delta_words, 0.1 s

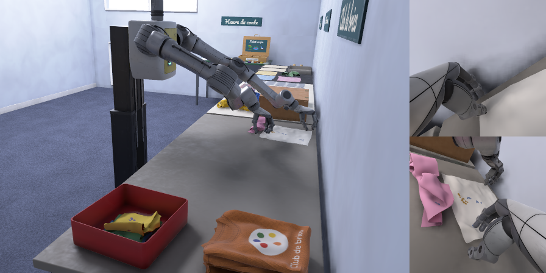R 322 545 1694, 1 100 1, 95 -1 32, 43, tips 14 21 134, 25 80 136, 7 81 135, -12 81 131. L 629 559 1822, 30 95 -8, -92 31 24, 17, tips 15 -31 136, 25 -64 135, 6 -64 135, -12 -66 131. Base. Camera 586, 1 33 94, 100 -3 0

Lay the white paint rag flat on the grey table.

R left 1 up 6 near 2 cw 1 open 1t500500500i500500500m500500500r500500500 L left 3 up 6 away 2 tipaway 0 close 3t501496499i500500500m500500500r500500500 B500500500
